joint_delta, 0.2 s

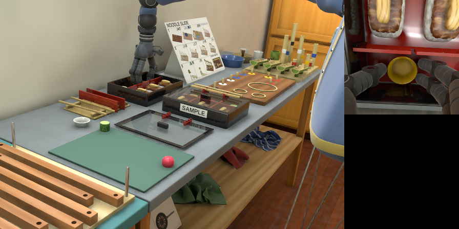R joints 102 45 -121 78 -70 12 45, 871 -474 33, 0 0 -100, 20 98 0, 55, tips 0 -40 177, 15 39 178, -15 38 178. Torso joints 658. Camera 197 1080 520, 30 -89 -35, -93 -35 8

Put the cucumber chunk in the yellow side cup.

R514502501506488505501501t500501500i500501500m500500500
